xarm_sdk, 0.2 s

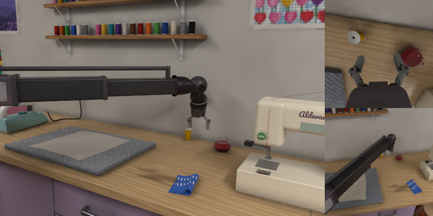R 847 -639 938, 26 5 -97, 19 -98 0, 64. Camera -288 -1107 1264, 85 49 -20, 50 -87 2
arm.set_servo_cartesian([847.1, -639.2, 938.4, 179.8, -15.1, 11.2])
arm.set_gripper_position(777)

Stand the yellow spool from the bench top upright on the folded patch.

arm.set_servo_cartesian([866.9, -600.9, 938.2, 179.8, -15.1, 6.0])
